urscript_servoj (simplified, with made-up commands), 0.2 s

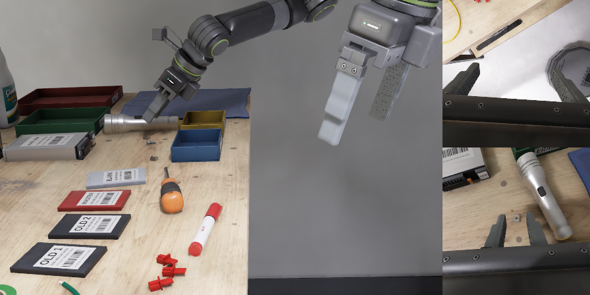R joints -9 52 90 15 -62 -112, 414 -650 56, 34 -54 -77, -84 -54 0, 30. L joints 45 -13 79 11 -110 123, 597 -5 191, 10 -31 -95, -98 -18 -4, 110. Torso joints 890. Camera 1096 345 356, -63 -72 -30, -74 67 -5
right: servoj([-0.1527, 0.8990, 1.5743, 0.2535, -1.0808, -1.9592])
right: rq_move(185)
left: servoj([0.7782, -0.2204, 1.3777, 0.1848, -1.9243, 2.1437])
left: rq_move(0)
set_torso([0.890])

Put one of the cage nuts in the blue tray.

right: servoj([-0.0899, 0.8340, 1.4802, 0.1841, -1.0991, -1.9219])
right: rq_move(192)
left: servoj([0.7791, -0.2198, 1.3754, 0.1856, -1.9231, 2.1438])
